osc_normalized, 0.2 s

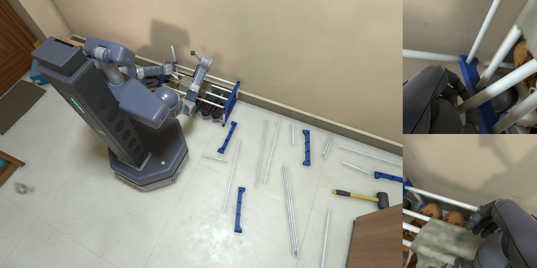R 584 -71 344, -26 48 -84, 96 2 -29, 46, tips 15 16 124, 21 77 125, 4 77 125, -12 78 122, -28 79 109. L 578 184 245, -2 54 -84, -100 -6 -2, 2, tips 18 -34 106, 19 -57 108, 6 -45 63, -10 -43 56, -22 -42 51. Base. Camera -406 -697 1586, 40 26 -88, 46 -89 -5

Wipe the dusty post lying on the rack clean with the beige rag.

[0.000, 0.000, 0.000, 0.000, 0.000, 0.000, 0.04, 0.000, 0.000, 0.000, 0.000, 0.000, 0.000, 0.000, 0.000, 0.000, 0.000, 0.000, 0.000, 0.000, 0.000, 0.000, 0.003, -0.103, -0.042, -0.211, -0.009, 0.000, 1.00, 0.000, 0.000, 0.000, 0.000, 0.000, 0.000, 0.000, 0.000, 0.000, 0.000, 0.000, 0.000, 0.000, 0.000, 0.000, 0.000, 0.000, 0.000]
